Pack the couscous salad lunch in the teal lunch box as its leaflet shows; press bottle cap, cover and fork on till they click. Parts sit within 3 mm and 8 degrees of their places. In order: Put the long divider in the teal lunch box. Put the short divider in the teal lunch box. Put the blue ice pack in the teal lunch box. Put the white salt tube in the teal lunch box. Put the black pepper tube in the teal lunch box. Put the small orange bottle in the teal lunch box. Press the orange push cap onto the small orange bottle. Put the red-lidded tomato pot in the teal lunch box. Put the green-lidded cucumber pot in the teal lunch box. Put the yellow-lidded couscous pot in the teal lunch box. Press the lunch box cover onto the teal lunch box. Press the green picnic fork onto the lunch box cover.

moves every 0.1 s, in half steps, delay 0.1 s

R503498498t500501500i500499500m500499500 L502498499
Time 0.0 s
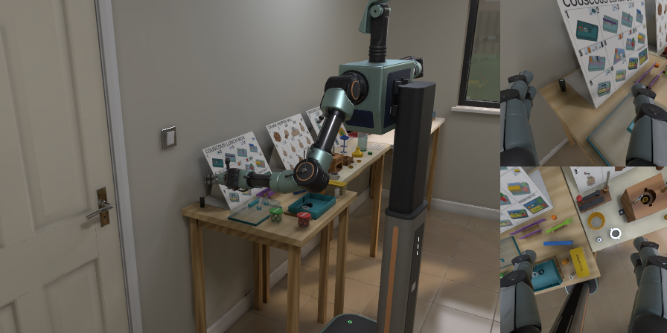C518 R596622818469593517575514565126t500425646i512574647m488574647e693559817 L471661710474532591596504526126t500575645i512426647m488426647e553626615

Rt500509500i500491500m500491500
R502494499t500512500i500488500m500488500e501486502
Rt500511500i500489500m500489500e500482500
Rt500508499i500490499m500490499
Rt500507500i500489500m500489500
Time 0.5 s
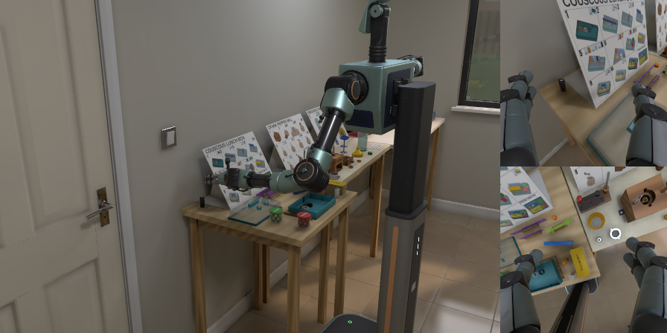C518 R596621818469593517575514565109t500436646i512562647m488562647e692556817 L471661710474532591596504526126t500575645i512426647m488426647e553627615

Rt500506500i500489500m500489500
Rt500506500i500488500m500488500
Rt500507500i500489500m500489500
R503498498t500508500i500489500m500489500
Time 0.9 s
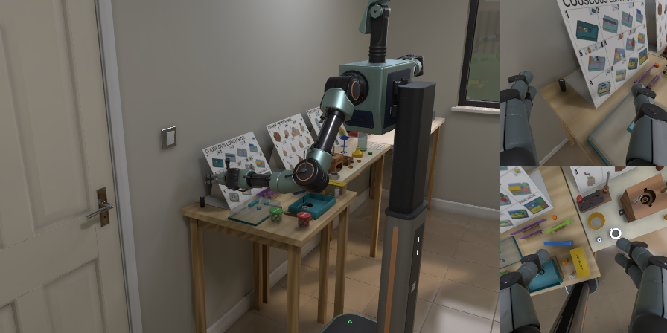C518 R596621818469593517575514565089t500444646i512550647m488550647e692556817 L471661710474532591596504526126t500575645i512426647m488426647e553627615

R503490498t500508500i500488500m500488500e500490500 L502490499e500490503
R503472498t500508500i500488500m500488500e500474500 L502472499e500474503
R503458498t500509500i500488500m500488500e500460500 L502456499e500460500
R503450498t500509500i500488500m500488500e500456500 L502450496e499456498
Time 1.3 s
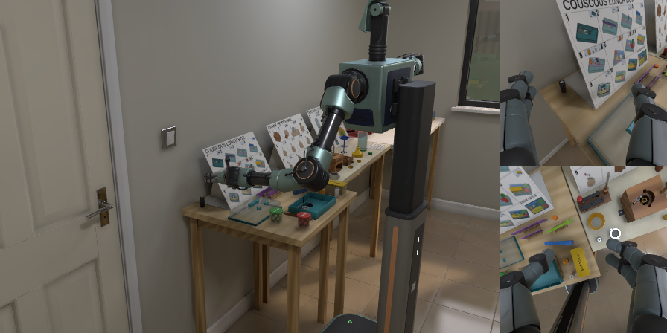C518 R596619818469593517575514565066t500453646i512536647m488536647e692554817 L471659710474532591596504526126t500575645i512426647m488426647e553624615

R503452498t500510500i500488500m500488500e500458500 L502454496e499458498
R503460498t500512500i500487500m500487500e500460500 L502460499e501462504
R504478499t500512500i500493500m500493500e500472500 L502478499e500474507
Rt500512500i500494500m500494500
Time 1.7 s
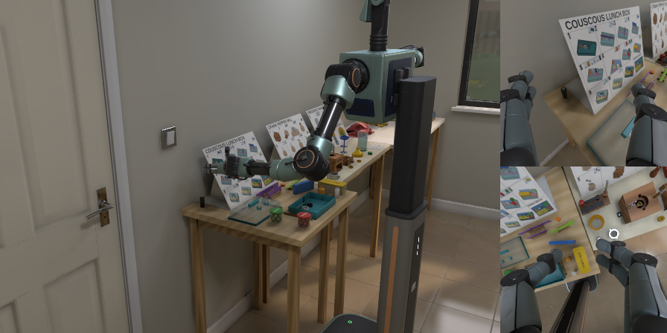C518 R596609818469593517575514565041t500464646i512523647m488523647e692545817 L471649710474532591596504526126t500575645i512426647m488426647e553615615

Rt500513500i500496500m500496500
R502498499t500504499i500498499m500498499
Rt500510497i500491497m500491497
Rt500505500i500499500m500499500
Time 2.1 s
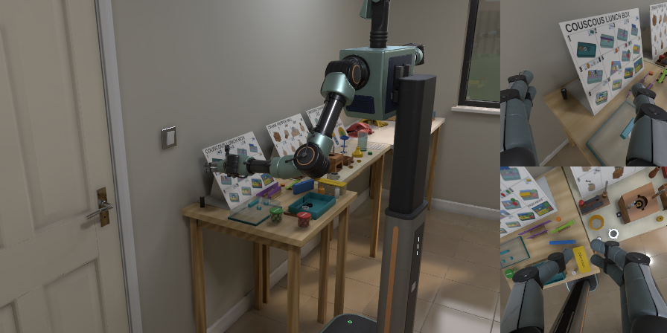C518 R596609818469594517575514565021t500478646i512517647m488517647e692543817 L471648710474532591596504526126t500575645i512426647m488426647e553613615

Rt500510497i500494498m500494498 B495499506
Rt500518492i500487495m500487495 B482496520
Rt500502500i500499500m500499500 B468493535
Rt500495503i500506502m500506502 B462492541
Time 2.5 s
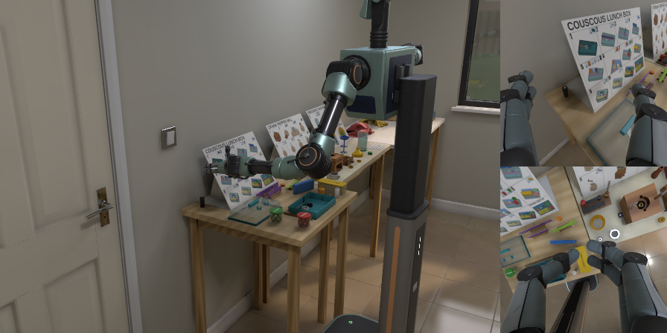C518 R594609817469594516573513567004t500489642i512510644m488510644e692543818 L472649706472532590596503529126t500575645i512426647m488426647e558613612

B465493538
B477495525
B492502513
B502515517
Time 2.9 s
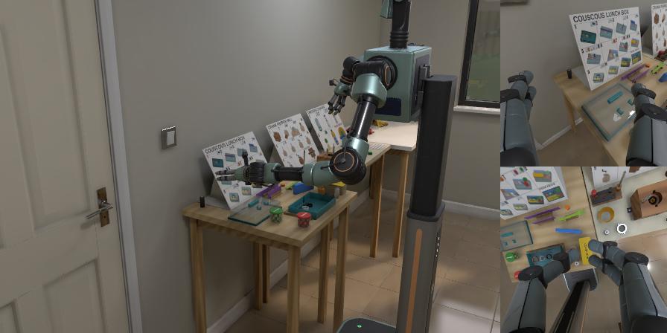C518 R598607804466593513566514574013t500484645i512514646m488514646e691543818 L489647681462531587592504539126t500575645i512426647m488426647e579613599

B503531533
B502544549
B500554560
B499557564
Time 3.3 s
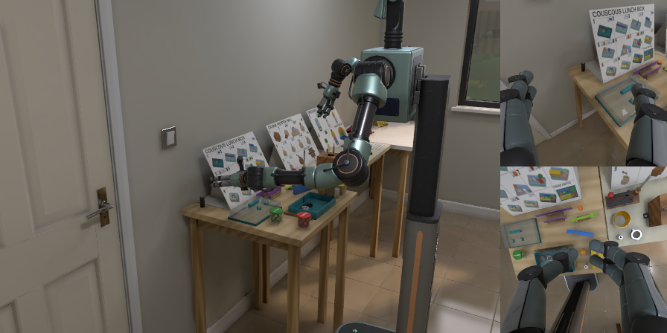C518 R583610799466594509561515578014t500484645i512515646m488515646e673543812 L482648668456533584589504545126t500575645i512426647m488426647e581613584

B498555561
B499547554
B500534540
B500519523
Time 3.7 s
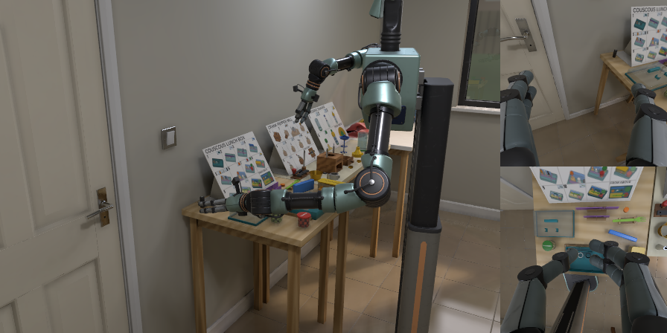C518 R550607754465593504544513589014t500484645i512515646m488515646e640543794 L478649606441531574579503562126t500575645i512426647m488426647e590613553

hold
hold
hold
hold
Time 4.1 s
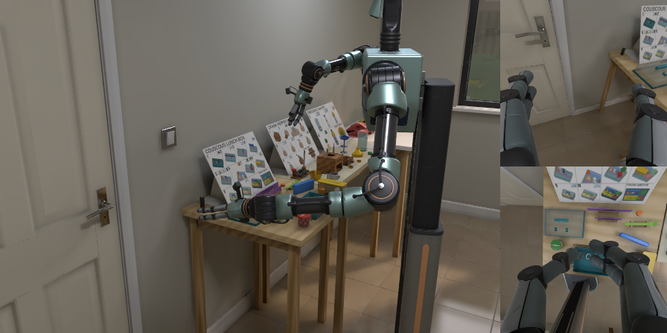C518 R545609749465594502540513591014t500484645i512515646m488515646e633544789 L479648598438532571576504565126t500575645i512426647m488426647e593614547

hold
hold
hold
hold
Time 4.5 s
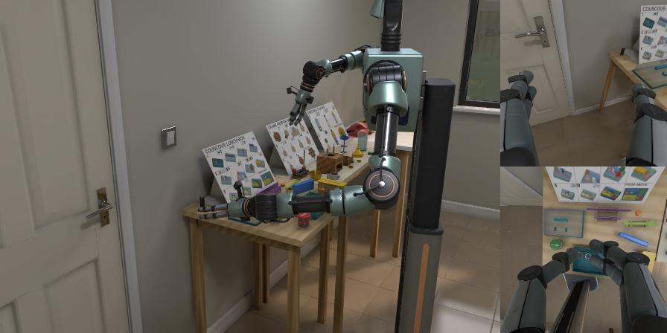C518 R545608749464593502540514591014t500484645i512515646m488515646e633543789 L479648598438532571576504565126t500575645i512426647m488426647e593613547

hold
hold
R504498499
R503500490496502501500
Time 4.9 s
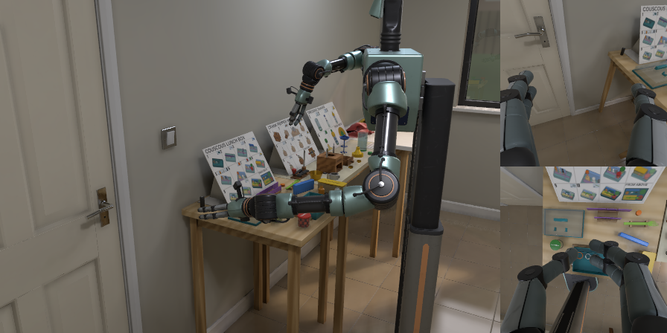C518 R545609749465593502540514591014t500484645i512515646m488515646e633543789 L479648598438532571576504565126t500575645i512426647m488426647e593613547

R500502480487504500500
R498504468477508500500
R497506460468512502500e500520500
R494504449460516501500e506528501
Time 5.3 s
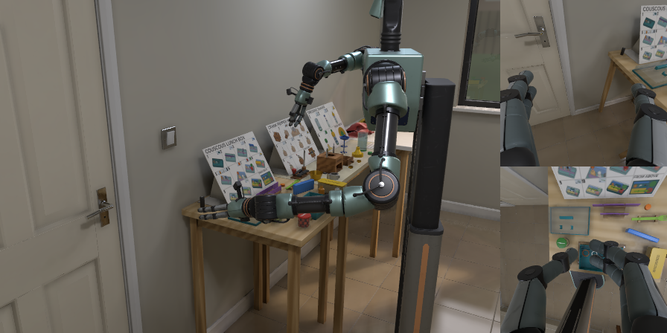C518 R545609745464593494543522588014t500484645i512515646m488515646e633545789 L479648598438532571576504565126t500575645i512426647m488426647e593613547

R491500439450520501500e504534499 Le498500501
R486492430442524500500e509538498
R481482426433528498500e509542495
R474472430428534498500e508550494
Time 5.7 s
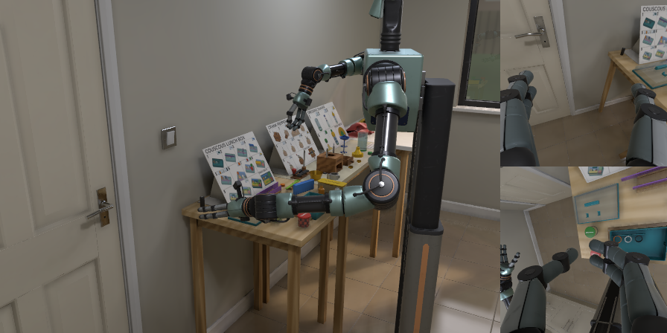C518 R542609732461586467555550567014t500484645i512515646m488515646e634551789 L479648598438532571576504565126t500575645i512426647m488426647e593613547

R464458437419540497500
R458450452414544493500
R452442467410548491500
R444438490405552488500
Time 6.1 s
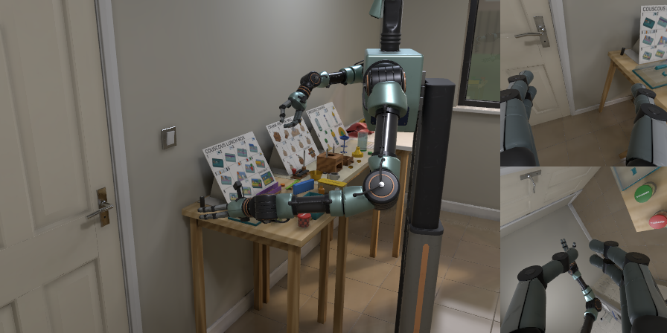C518 R534601718449559437569572512014t500484645i512515646m488515646e636561788 L479648598438532571576504565126t500575645i512426647m488426647e593613547

R438438515401556486500
R437450543400560481500
R441466568400560478500
R446486590398562475500
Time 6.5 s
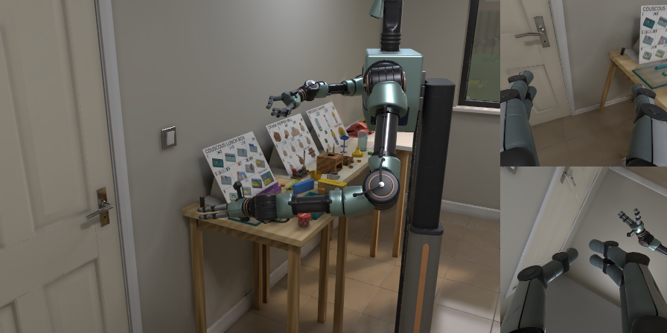C518 R522589718429522433567551446014t500484645i512515646m488515646e639575784 L479648598438532571576504565126t500575645i512426647m488426647e593613547

R455514608398562472500
R468542616402562472500
R483570619403564469500
R499596614404562468500
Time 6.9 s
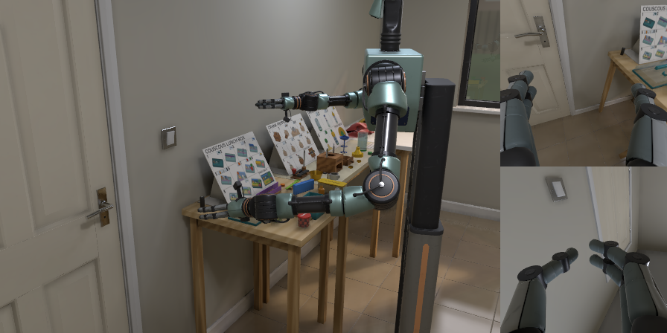C518 R509590743404498471528472408014t500484645i512515646m488515646e643588777 L479648598438532571576504565126t500575645i512426647m488426647e593613547

R516614599412558467500
R531630582413558466500
R543640565418556465500
R554644547426552466500
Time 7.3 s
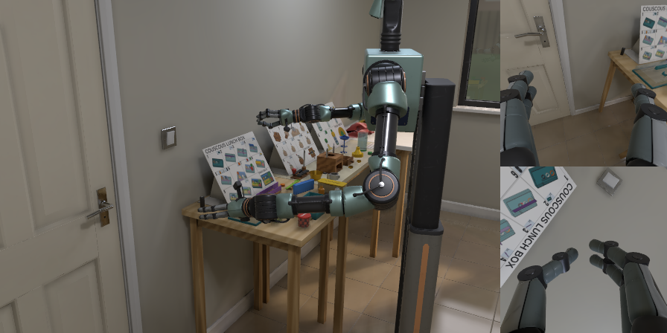C518 R511614766402517511479418447014t500484645i512515646m488515646e647598768 L479648598438532571576504565126t500575645i512426647m488426647e593613547

R562642531433548466500
R567642519437546468500
R566630507447540470500
R560612499456534473500
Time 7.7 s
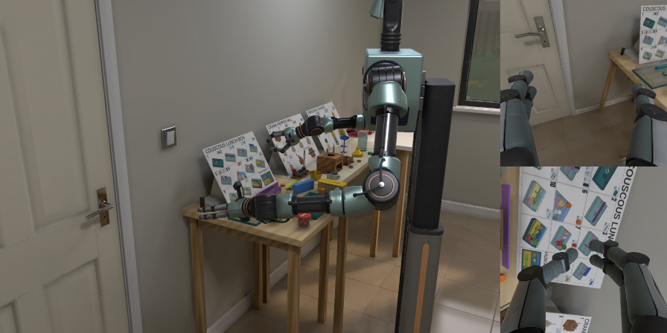C518 R523646774418550527449414506014t500484645i512515646m488515646e650606759 L479648598438532571576504565126t500575645i512426647m488426647e593613547

R549586495467528477500
R540564492475520484500
R527544492484514489500
R516524495492508493500
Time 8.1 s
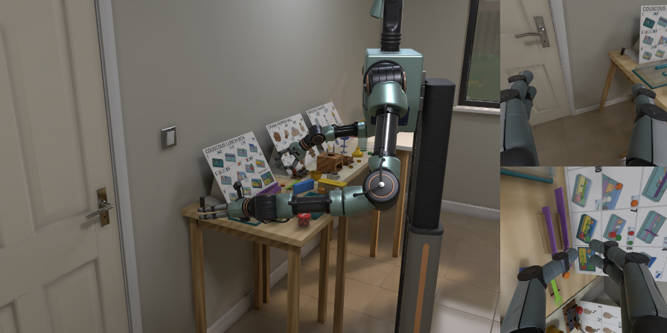C518 R534667773434570527441429539014t500484645i512515646m488515646e651611753 L479648598438532571576504565126t500575645i512426647m488426647e593613547

hold
R503500500
R503498500500500500500
hold
R498498501499500498500
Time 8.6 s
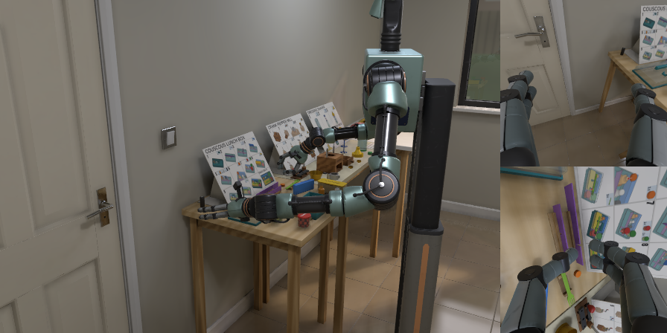C518 R537671773437573527441432544014t500484645i512515646m488515646e651612751 L479648598438532571576504565126t500575645i512426647m488426647e593613547

R484506499498502491500
R469512496499502486500
R454516493500502480500
R448520492500502477500
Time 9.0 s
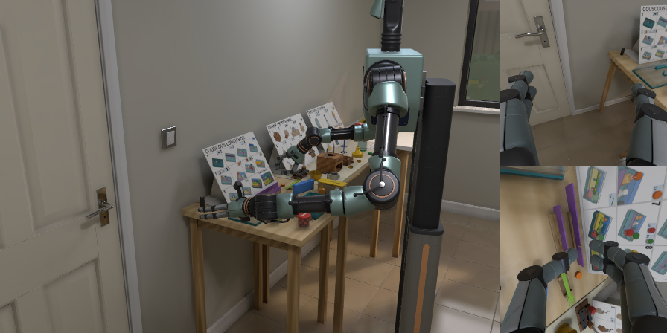C518 R533672773442577527437436545014t500484645i512515646m488515646e645616748 L479648598438532571576504565126t500575645i512426647m488426647e593614547

R445520491499502478500
R450518491501500482500
R455514491501498484500
R465512494500498487500
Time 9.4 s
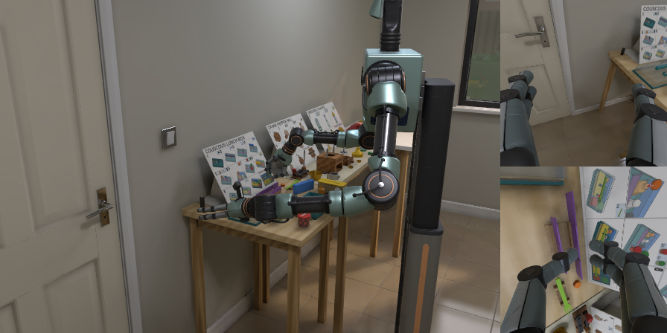C518 R522677771454585527428447545014t500484645i512515646m488515646e627623739 L478649598438532571576504565126t500575645i512426647m488426647e593613547

R482504496
R496500498
hold
hold
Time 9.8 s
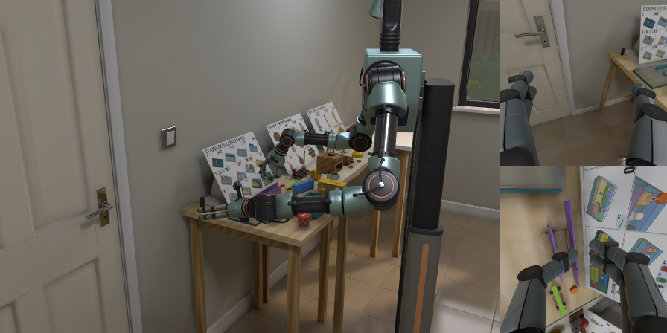C518 R517679770459587527425451545014t500484645i512515646m488515646e618624736 L478649598438532571576504565126t500575645i512426647m488426647e593613547

hold
hold
R503498500
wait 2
R502500503499500498500
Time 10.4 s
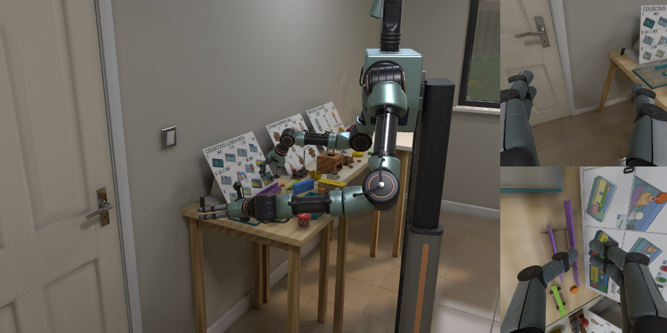C518 R517679770459587527425451545014t500484645i512515646m488515646e618624736 L479648598438532571576504565126t500575645i512426647m488426647e593613547

R504512515495500491500
R501526527489500483500
R500534536485500477500
R502534539482500471500
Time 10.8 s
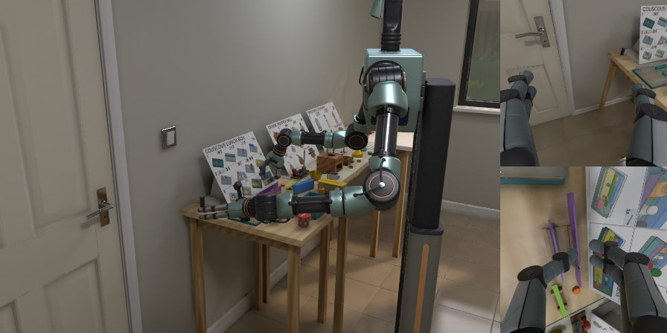C518 R517683774467592522421460547014t500484645i512515646m488515646e614622738 L479648598438532571576504565126t500575645i512426647m488426647e593613547

R504530535481500472500
R505524526482500473500
R506518518486500478500
R505514509488500484500
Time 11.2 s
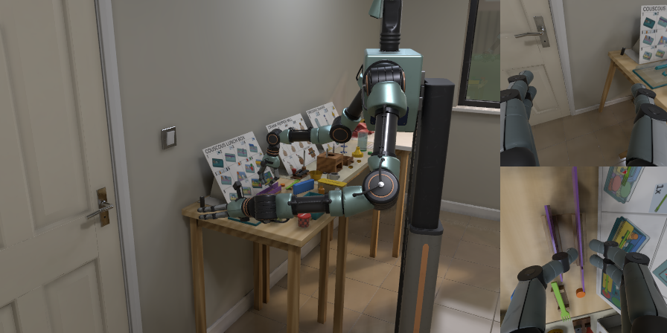C518 R518690780487599509415484551014t500484645i512515646m488515646e599616743 L478648598438532571576504565126t500575645i512426647m488426647e593613547

R504518505493500490500
R503524500
R502524499
R502518499
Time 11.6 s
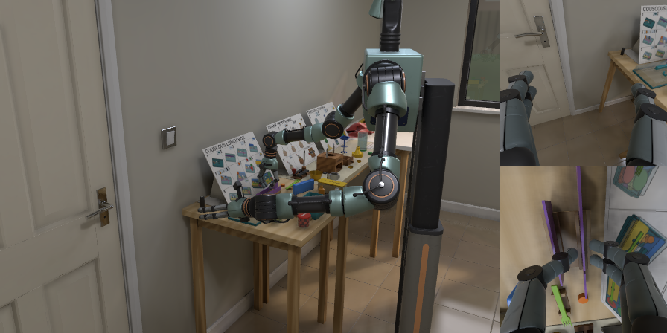C518 R518695781493600505415491551014t500484645i512515646m488515646e591611744 L479648598438532571576504565126t500575645i512426647m488426647e593613547

hold
R503500500
R503498500
hold
Rt500504500i500497500m500497500
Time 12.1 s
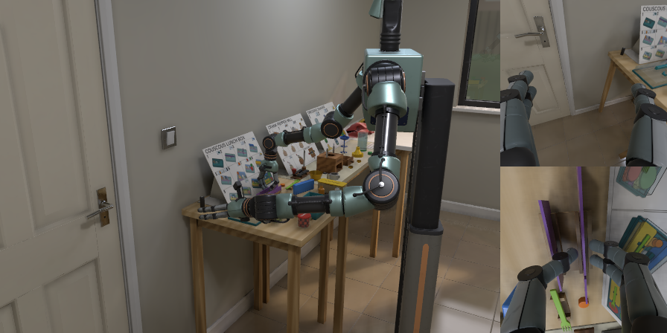C518 R518697781493600505415491551014t500484645i512515646m488515646e590611744 L479648598438532571576504565126t500575645i512426647m488426647e593613547

R502498499i500496500m500496500
Rt500505500i500496500m500496500
Rt500505500i500496500m500496500
Rt500504500i500496500m500496500
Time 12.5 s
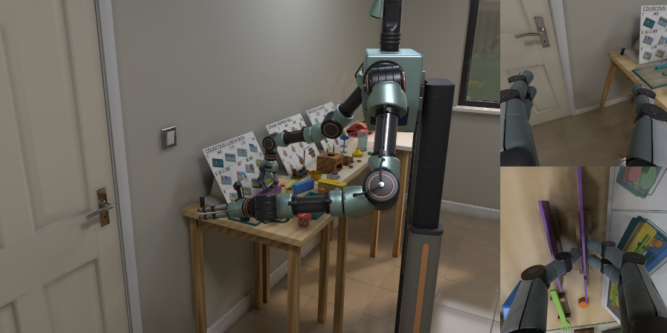C518 R518697781492600505415491551007t500488645i512512646m488512646e589611744 L479648598438532571576504565126t500575645i512426647m488426647e593613547

Rt500505500i500496500m500496500
Rt500505500i500495500m500495500
Rt500499500i500498500m500495500
Rt500507497i500495498m500495498
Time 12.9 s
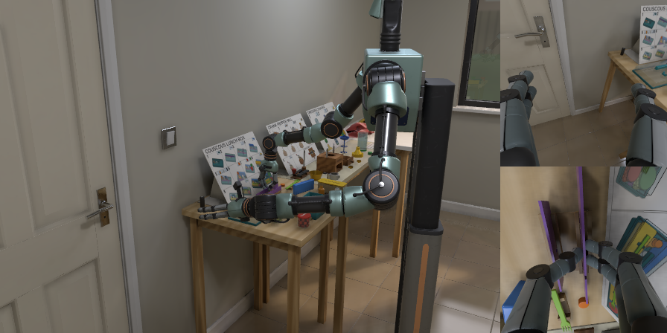C518 R518697781492600505415491551000t500492646i512509647m488509647e589611744 L479648598438532571576504565126t500575645i512426647m488426647e593613547

Rt500515492i500489495m500490495
Rt500522487i500485492m500486492
Rt500520488
Rt500520489i500484493m500485493
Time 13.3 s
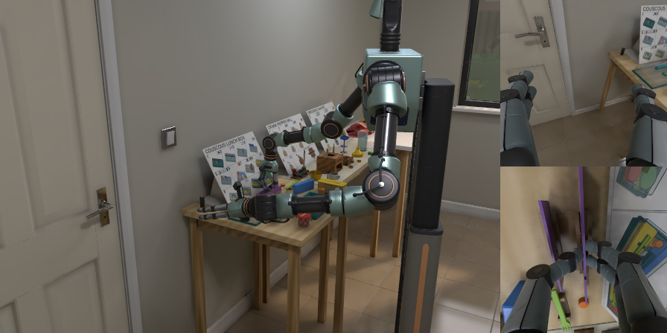C518 R518697781493600505415491551000t500493645i512508646m488508646e589611744 L479648598438532571576504565126t500575645i512426647m488426647e593613547

Ri500484493
Rm500484493
R503494500
R503476500
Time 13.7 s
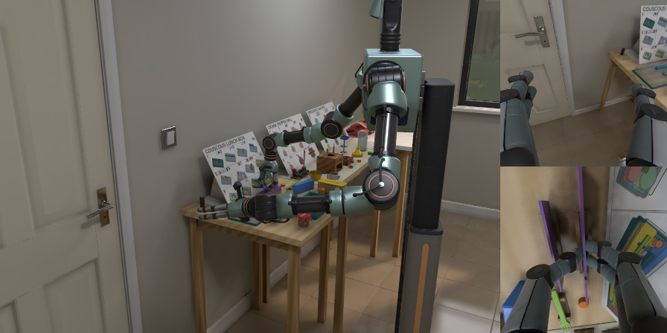C518 R518697781492600505415491551000t500493645i512508646m488508646e589611744 L479648598438532571576504565126t500575645i512426647m488426647e593613547

R504456499501498502500
R518446491500494503500
R533448480498490501500
R549454462498490501500
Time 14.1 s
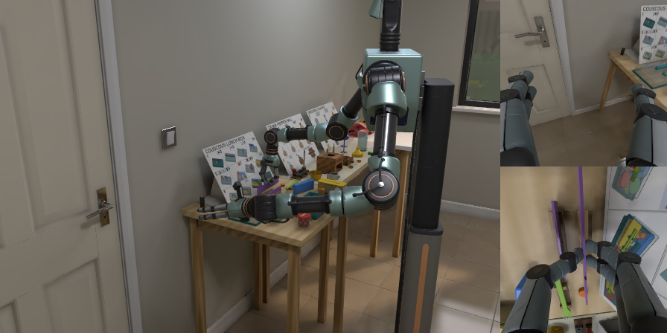C518 R519690780491600505414490550000t500493645i512508646m488507646e596614745 L478649598438532571576504565126t500575645i512426647m488426647e593613547

R563464447498492501500
R579472432499494498500
R588476424
R593488421500502497500
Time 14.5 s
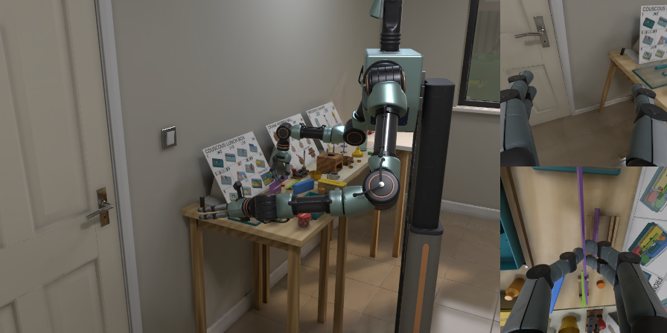C518 R534681767491599504411490544000t500493645i512508646m488507646e614619745 L479648598438532571576504565126t500575645i512426647m488426647e593613547

R593502418500506497500
R589516416499512498500
R585524417497516500500
R578522427497512500500
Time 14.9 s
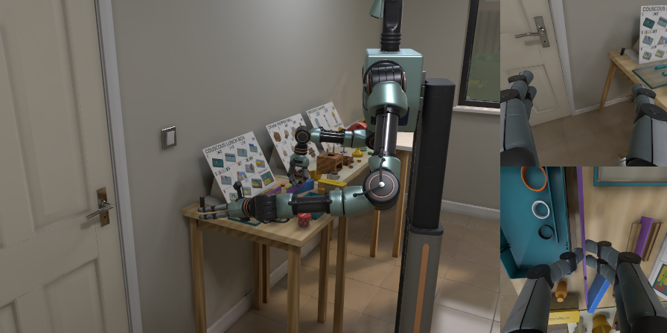C518 R554682750492600505414491549000t500493645i512508646m488507646e635623738 L479648598438532571576504565126t500575645i512426647m488426647e593613547

R572518437499504498500
R557520453
R538520468500498500500
R521514484500498500500
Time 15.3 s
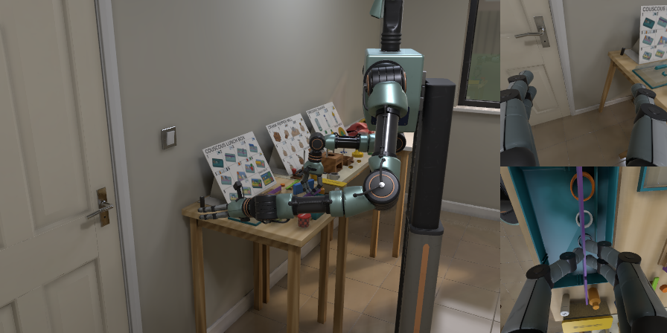C518 R567687737492600505415491552000t500493645i512508646m488507646e650623727 L479648598438532571576504565126t500575645i512426647m488426647e593613547

hold
R503500500
hold
hold
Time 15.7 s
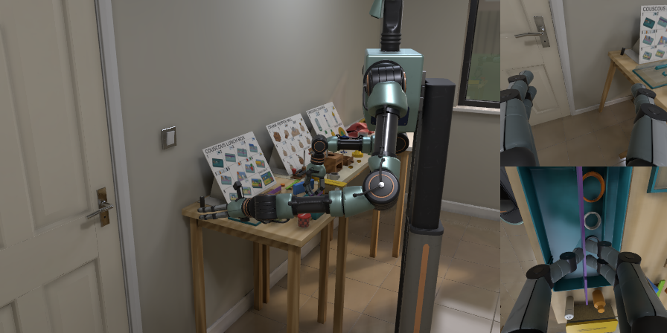C518 R569688736492600505415491552000t500493645i512508646m488507646e652623724 L479648598438532571576504565126t500575645i512426647m488426647e593614547

R502496499495498504500
R502496499491498505500
R503500500
R504504502
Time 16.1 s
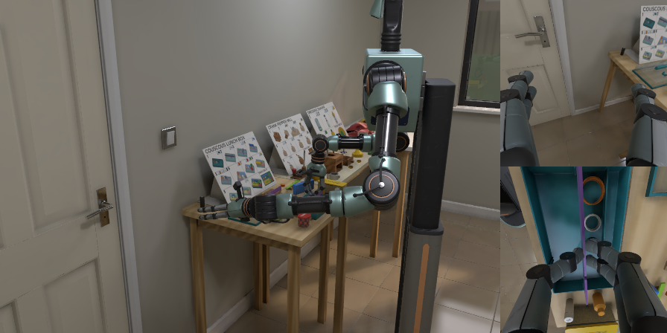C518 R569688736491600501414491551000t500493645i512508646m488507646e653622726 L479648598438532571576504565126t500575645i512426647m488426647e593613547

R503506500
R503506500
R501506502
R502506503
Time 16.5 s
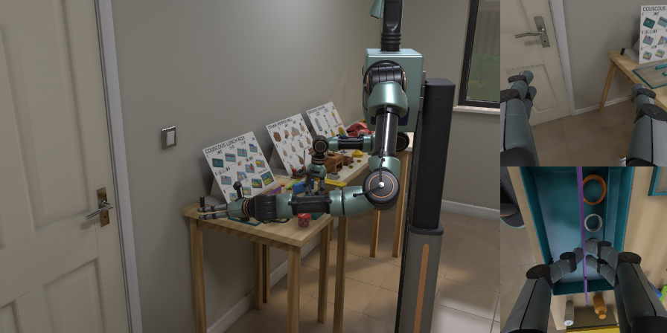C518 R569689736491600501414492551000t500493645i512508646m488507646e653622727 L479648598438532571576504565126t500575645i512426647m488426647e593614547

R504506502
R503504500503500500500
R502506499504500499500
R502506499505500496500
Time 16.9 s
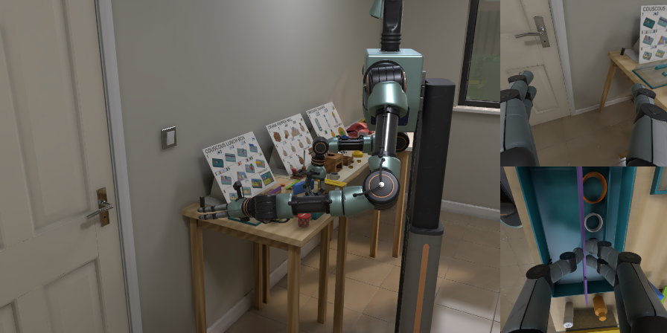C518 R569691736491600502414491551000t500493645i512508646m488507646e653622726 L479648598438532571576504565126t500575645i512426647m488426647e593614547

R502508499
R502508499503500498500
R502504499
Rt500519490i500484492m500484492
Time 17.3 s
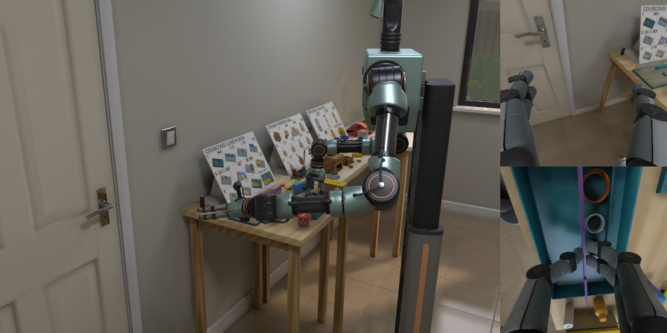C518 R569693736493600504414492551000t500493645i512508646m488507646e651623723 L479648598438532571576504565126t500575645i512426647m488426647e593614547

hold
hold
R503506500
R501514502
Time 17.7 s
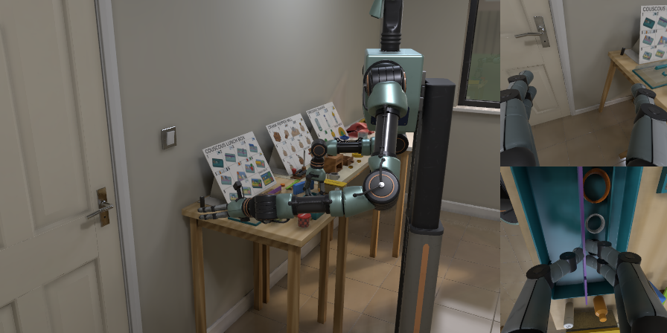C518 R569693736493600505414492551000t500493645i512508646m488507646e651623722 L479648598438532571576504565126t500575645i512426647m488426647e593613547

R501518502501502502500
R502518499
R502514499
R501508502
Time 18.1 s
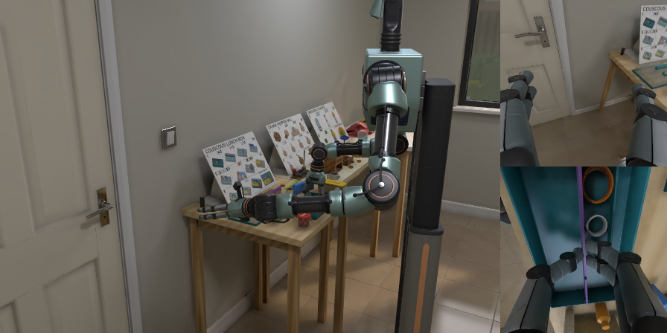C518 R569697736492600505415491552000t500493645i512507646m488507646e650624721 L479648598438532571576504565126t500575645i512426647m488426647e593613547

R501504502
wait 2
Rt500510495i500492496m500492496
R503500500t500500499i500499500m500499500
Rt500498500i500501500m500501500
